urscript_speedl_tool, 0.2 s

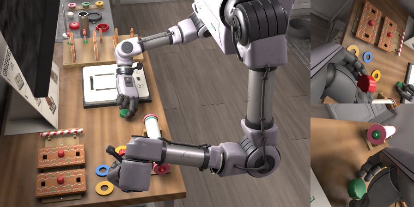R -115 1046 1311, -31 93 -18, 48 0 -88, 46, tips 15 16 124, 23 78 125, 5 77 125, -11 40 65, -27 37 59. L -88 892 903, 16 21 97, 57 -82 9, 31, tips 15 -24 125, 23 -70 125, 5 -70 125, -12 -43 56, -28 -40 50. Base. Camera 1926, 0 61 79, 100 0 0

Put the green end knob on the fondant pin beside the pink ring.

speedl(in_tool([0.003, -0.003, 0.010, 0.00, 0.00, 0.00]), a=5) # right
rq_move(126) # right
set_thumb([0.000, -0.010, 0.001]) # right
set_index([-0.002, 0.008, 0.003]) # right
set_middle([0.000, 0.009, 0.005]) # right
set_ring([0.000, -0.001, 0.005]) # right
set_little([0.000, 0.000, 0.000]) # right
speedl(in_tool([0.000, 0.000, 0.000, 0.00, 0.00, 0.00]), a=5) # left
rq_move(214) # left
set_thumb([0.000, 0.000, 0.000]) # left
set_index([0.000, 0.000, 0.000]) # left
set_middle([0.000, 0.000, 0.000]) # left
set_ring([0.000, 0.000, 0.000]) # left
set_little([0.000, 0.000, 0.000]) # left
set_base([0.000, 0.000, 0.00])
